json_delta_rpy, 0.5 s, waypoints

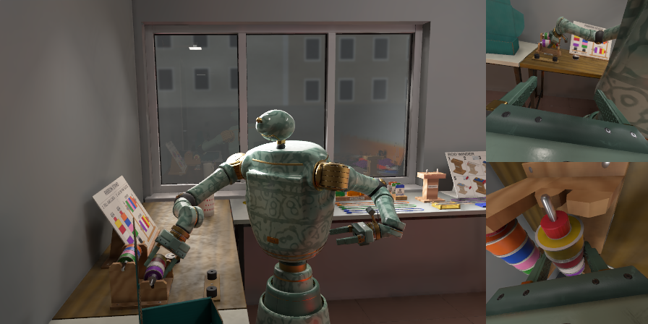R 674 -104 896, 71 -9 -70, -57 51 -64, 59. L 148 284 943, 62 -77 -15, -78 -63 -4, 110. Base. Camera 1375 882 1419, -75 -64 -14, -65 76 -2

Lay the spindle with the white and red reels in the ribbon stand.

{"right": {"position": {"x": -1.4, "y": -0.6, "z": -20.0}, "rotation": {"roll": 2.8, "pitch": -2.8, "yaw": 0.3}, "grip": 0.46}, "left": {"position": {"x": 0.5, "y": 0.3, "z": -0.2}}, "base": {"forward": 0.0, "left": 0.0, "turn_left": 0.1}}
